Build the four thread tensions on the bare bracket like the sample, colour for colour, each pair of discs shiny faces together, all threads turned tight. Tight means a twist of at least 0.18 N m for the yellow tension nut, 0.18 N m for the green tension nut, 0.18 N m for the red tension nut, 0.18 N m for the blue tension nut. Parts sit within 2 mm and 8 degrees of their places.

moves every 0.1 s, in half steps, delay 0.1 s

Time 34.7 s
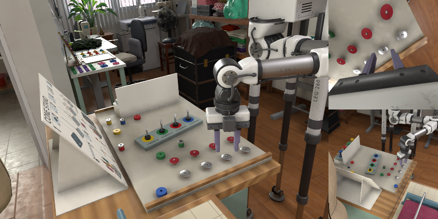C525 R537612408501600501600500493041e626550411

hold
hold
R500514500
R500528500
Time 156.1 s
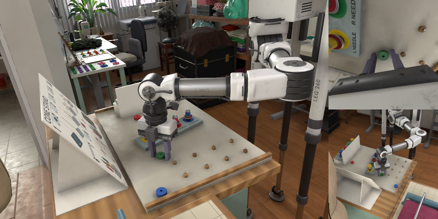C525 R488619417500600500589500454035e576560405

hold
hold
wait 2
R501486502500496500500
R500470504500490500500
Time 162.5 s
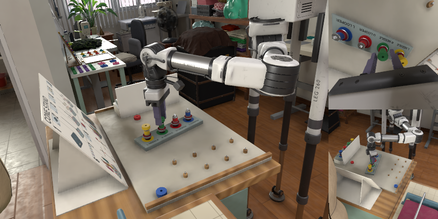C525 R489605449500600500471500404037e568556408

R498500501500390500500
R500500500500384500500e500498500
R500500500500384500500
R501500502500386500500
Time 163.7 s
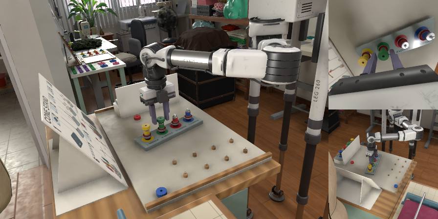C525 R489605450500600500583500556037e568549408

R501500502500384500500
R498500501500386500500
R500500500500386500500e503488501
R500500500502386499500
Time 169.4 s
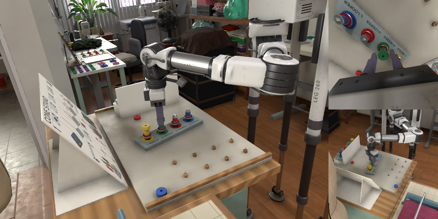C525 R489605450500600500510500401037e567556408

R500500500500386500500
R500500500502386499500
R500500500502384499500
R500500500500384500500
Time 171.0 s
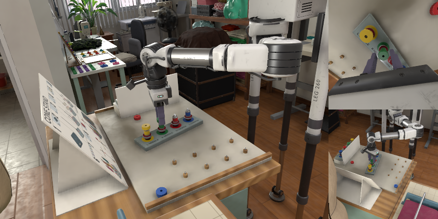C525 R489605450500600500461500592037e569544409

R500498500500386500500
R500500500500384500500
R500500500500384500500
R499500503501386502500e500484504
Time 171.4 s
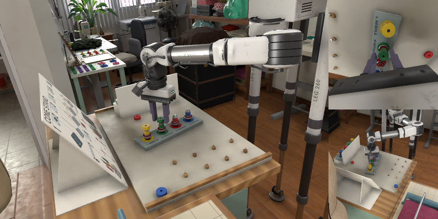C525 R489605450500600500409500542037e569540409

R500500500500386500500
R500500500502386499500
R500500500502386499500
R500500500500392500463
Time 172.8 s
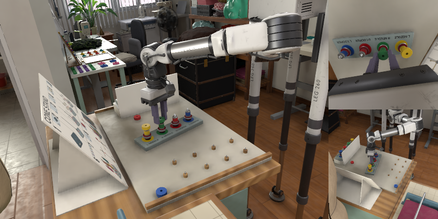C525 R489605450500600500423499436027e569532412

R500500500500614500500e500532491
R499500498498614501500
R499500498498616501500
R499500498500616500500
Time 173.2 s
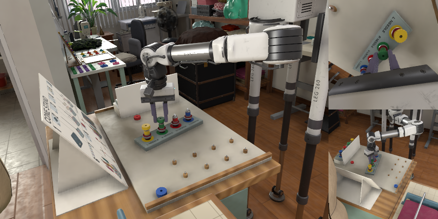C525 R489605450500600500401500514027e569538410

R499500498500614500500
R499500498500614500500
R500500500499614503500
R500500500501616502500
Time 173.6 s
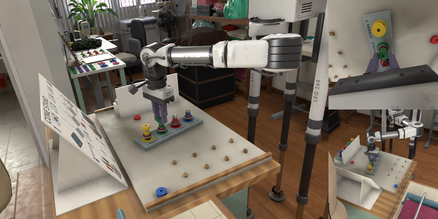C525 R489605450500600500453500588027e569544409

R500500500500616500500e500524496
R500500500500614500500
R500498500500614500500
R500498500498616501500
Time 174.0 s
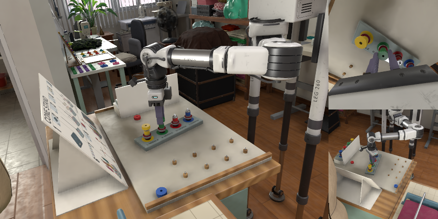C525 R489605450500600501523499597026e569547408

R500498500498616501500
R500498500500614500500
R500498500500614500500
R500498500500616500500
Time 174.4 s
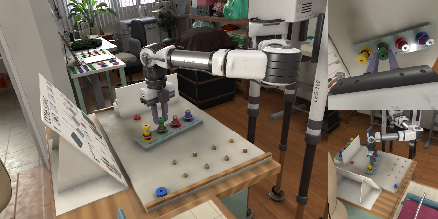C525 R489605450501600500588499548026e568550408

R500498500501616502500
R500498500501614502500
R500498500499614503500
R500498500499616503500
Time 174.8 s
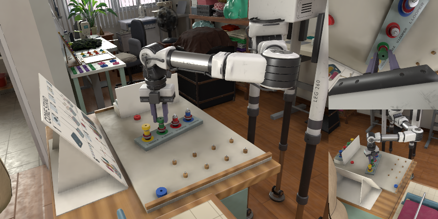C525 R489605450501600500595499467026e568553408

R500498500500616500500e497518499
R500498500500614500500
R502498499500614500500
R502498499500616500500
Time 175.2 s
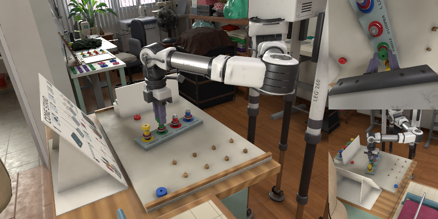C525 R489605450500600500539500408026e567556408

R502498499500608500511
R502498499498568501500
R502498499498526501500
hold
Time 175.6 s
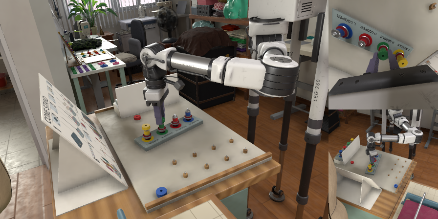C525 R489605450500600500470500404031e567557408

R500500500500492500500
R500500500502454499500
R500500500502412499500
R500500500500390500500
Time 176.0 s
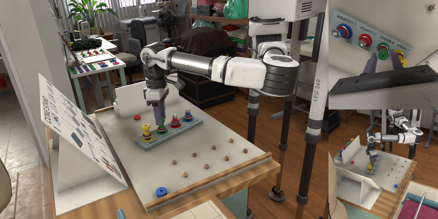C525 R489605450500600500490500401037e567556408

R500500500500386500500e500498500
R500500500500384500500
R500500500502384499500
R500500500502386499500
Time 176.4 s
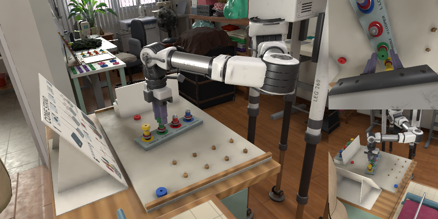C525 R489605450500600499558499419037e567555408

R500500500500386500500
R500500500500384500500
R501500502500384500500
R500500500500386500500
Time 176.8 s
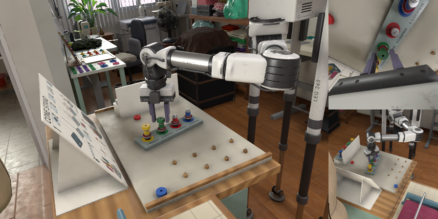C525 R489605450501600500599499489037e568552408

R500500500500386500500
R500500500503386501500
R500500500502384499500e504492500
R500500500500384500500
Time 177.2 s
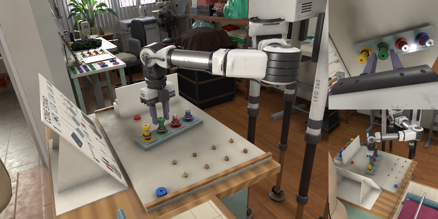C525 R489605450500600500575500566037e568549408

R498500501500386500500
R500500500500386500500
R500500500500386500500
R500500500500386500500e501486502
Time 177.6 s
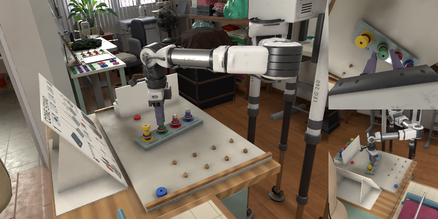C525 R489605450500600500502500600037e569546408

R500500500502384499500
R500500500502384499500
R500500500500386500500
R500500500500386500500
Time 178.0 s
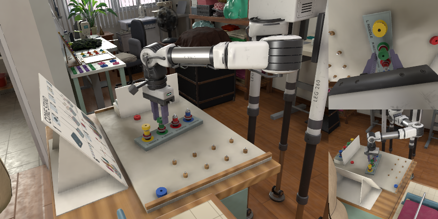C525 R489605450500600501420500560037e569541409

R500500500500386500500
R500500500500386500500e498480505
R498500501500384500500
R500500500502384499500
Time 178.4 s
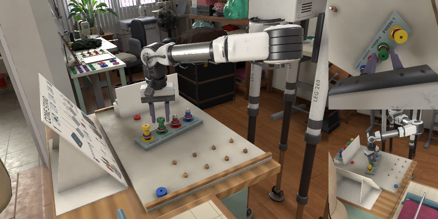C525 R489605450499600500402499482037e569536410

R500498500502394499463
R500500500500432500500
hold
R500500500500496500500
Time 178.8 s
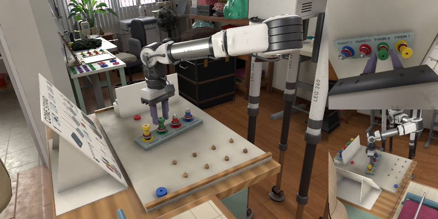C525 R489605450500600500430499428037e569532412

hold
hold
hold
hold
R500500500500550500500
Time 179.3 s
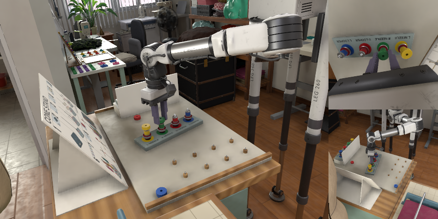C525 R489605450500600500431500428028e569532412

R500500500500600500500
R500500500500622500500e501532490
R500498500500622500500
R500498500498622501500
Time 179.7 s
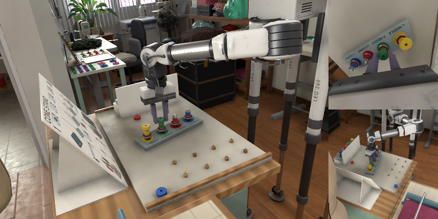C525 R489605450500600500403500477028e569536410

R500498500498624501500
R500498500500624500500
R500498500500624500500
R500498500501624502500e497532495
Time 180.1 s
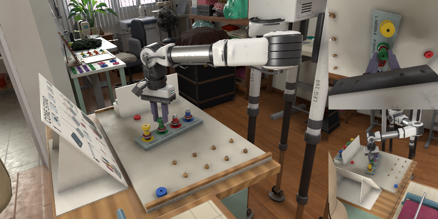C525 R489605450500600500421500561028e569541409

R500498500501624502500
R500498500501624502500
R500498500501624502500
R500498500500624500500
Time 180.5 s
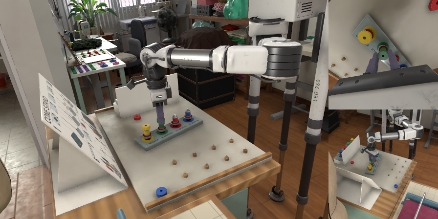C525 R489605450500600500499500600028e568547408

R500498500500624500500
R500498500500624500500
R500498500501624502500
R500498500501624502500
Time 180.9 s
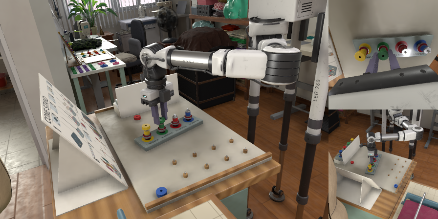C525 R489605450501600500577499563028e568550408

R500498500498624501500
R500498500498624501500
R500498500498624501500e497520499
R502498499500624500500
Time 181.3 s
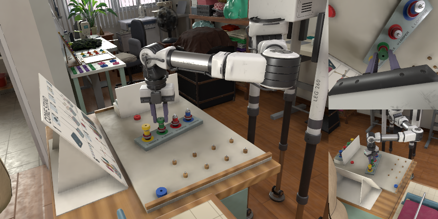C525 R489605450501600500598499479028e568552408

R502498499500624500500
R502498499500624500500
R500498500500624500500
R500498500500624500500
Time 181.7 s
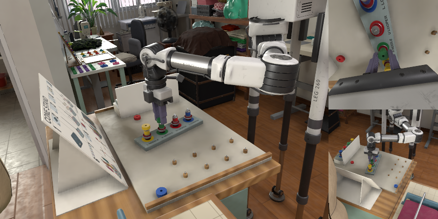C525 R489605450501600499534499406028e567556408

R500498500500614500510
R502498499500574500509
hold
hold
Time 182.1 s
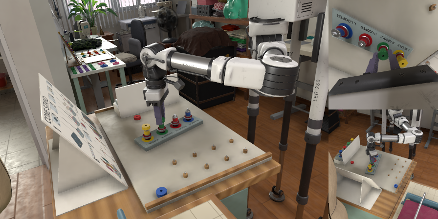C525 R489605450500600499469500405030e567557408

R500498500
R500500500500500500500
R500500500500492500500
R500500500500452500500
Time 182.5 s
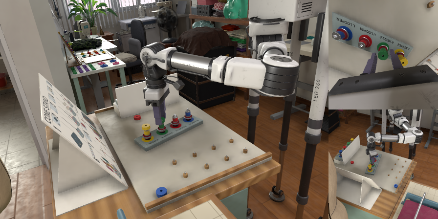C525 R489605450500600499469500405037e567557408

R500500500500406500500
R500500500500384500500e500498500
R500500500500380500500
R498500501501378502500
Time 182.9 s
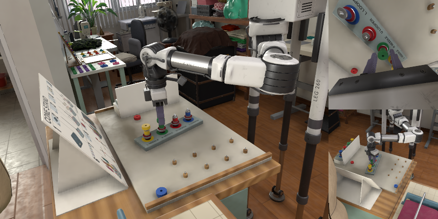C525 R489605450500600499524499403037e567556408

R500500500501378502500
R500500500502378499500
R500500500502378499500
R500500500500378500500
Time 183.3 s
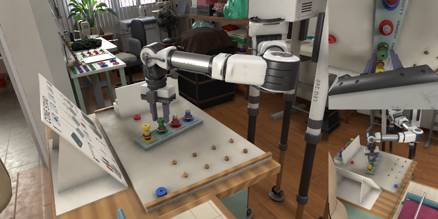C525 R489605450500600500590500457037e568554408

R501500502500378500500
R500500500502380499500
R500500500502380499500e504492500
R500500500500378500500
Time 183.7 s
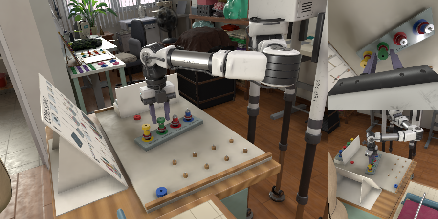C525 R489605450501600500591499542037e568550408

R500500500500378500500
R500500500500378500500
R500500500500378500500e504486500
R500500500500380500500
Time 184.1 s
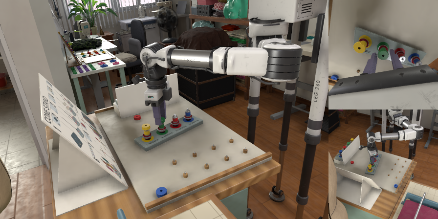C525 R489605450500600500514500599037e569547408

R500500500500380500500
R500500500500378500500
R500500500500378500500
R498500501500378500500e504480503
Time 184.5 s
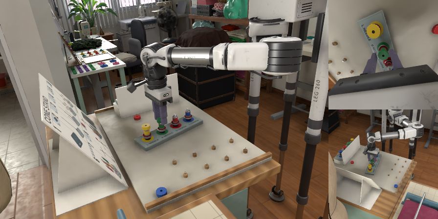C525 R489605450500600500433500574037e569542409

R500500500502380499500
R500500500502380499500
R500500500500378500500
R500498500500378500500e501476506
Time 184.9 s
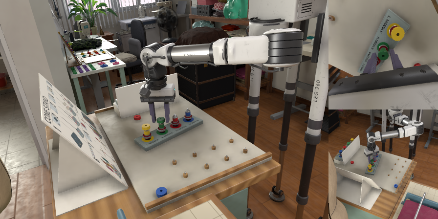C525 R489605450500600500400500507037e569539410

R500500500500386500463
R500500500500428500500
R500500500500472500500
hold
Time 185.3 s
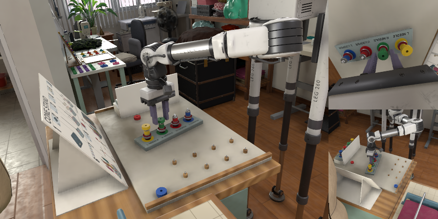C525 R489605450500600500422499437031e569534411

R500500500
hold
hold
R500500500500548500500
R500500500500596500500
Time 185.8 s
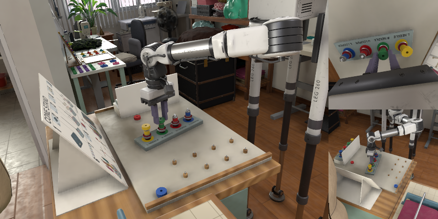C525 R489605450500600500422500438028e569534411

R500500500500618500500
R500500500500618500500
R500500500500618500500
R500500500498618501500e501528493
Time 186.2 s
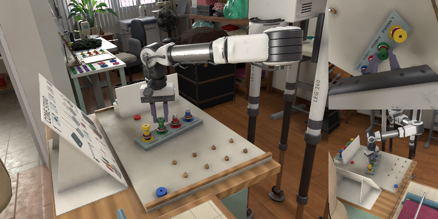C525 R489605450500600500401500517028e569538410

R500500500498618501500
R500500500500618500500
R500500500500618500500
R500500500500618500500
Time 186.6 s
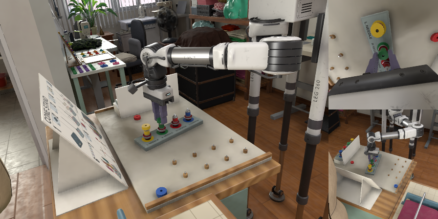C525 R489605450500600500448500585028e569544409

R500500500500618500500
R500500500500620500500
R500498500500620500500
R500498500500618500500
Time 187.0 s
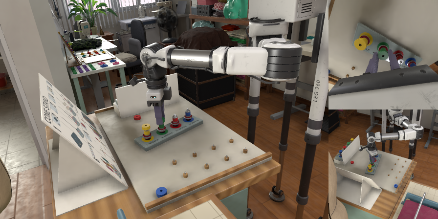C525 R489605450500600501531499595028e568547408

R502498499498618501500
R502498499499618503500e499522498
R502498499500618500500
R500498500500618500500
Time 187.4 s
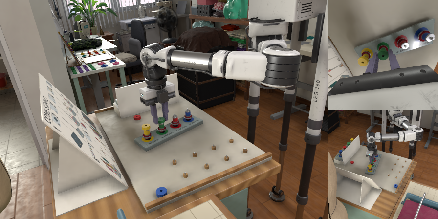C525 R489605450500600500592500539028e568551408

R500498500500618500500
R500498500500618500500
R502498499498620501500
R502498499498620501500
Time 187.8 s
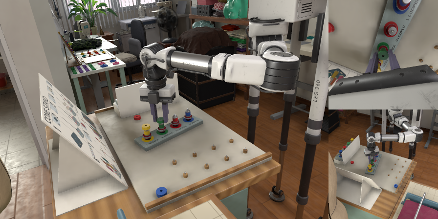C525 R489605450501600500590499456028e567554408

R500498500500620500500
R500500500500614500500
R500500500500590500500
R500500500500562500500
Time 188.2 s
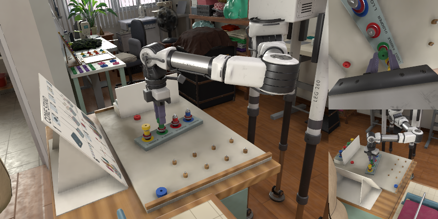C525 R489605450500600500529500404027e567556408

R502500499500534500500
hold
hold
hold
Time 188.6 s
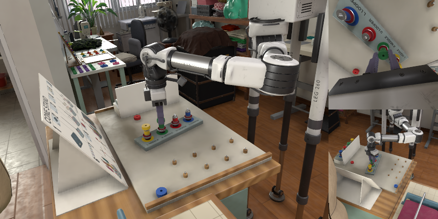C525 R489605450500600500509500400028e567556408

R500500500500520500500
R500500500500538500500
R500500500500530500500
hold
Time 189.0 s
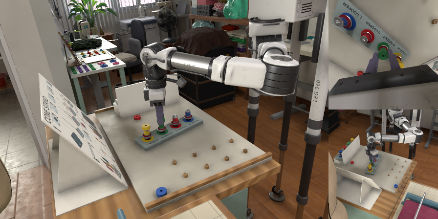C525 R489605450500600500493500400029e567556408

hold
R500500500500502500512
hold
hold
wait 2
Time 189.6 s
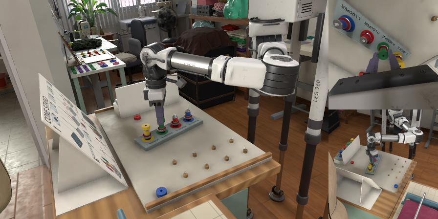C525 R489605450500600500491500400029e567556408

hold
hold
hold
R500486500
R497472504500494500500
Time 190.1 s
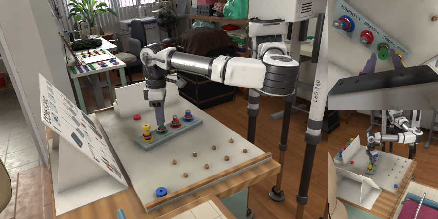C525 R489604450500600500491500400040e567556408

R490470515498480496500
R480480529498464492500
R471494543501448490500
R466504550503438489500e437498527
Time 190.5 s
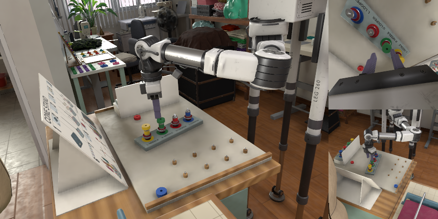C525 R486599454504600500509499400040e563552409

R463512554505436488500e439508526
R463516557505436488500
R463516557506434490500
R463518557508434489500
